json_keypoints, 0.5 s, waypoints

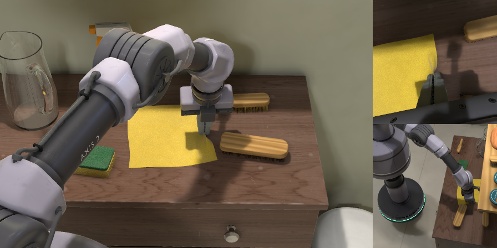R 281 -618 16, 20 -16 -97, -64 -77 0, 2. Camera -432 114 1028, 52 -49 -70, -69 -72 -1
{"arm": {"points": [256.4, -598.4, 131.7, 287.6, -609.1, 15.8, 273.5, -626.3, 15.7]}}

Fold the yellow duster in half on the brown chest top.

{"arm": {"points": [286.5, -561.4, 133.3, 294.0, -599.5, 19.2, 279.9, -616.4, 26.2]}}
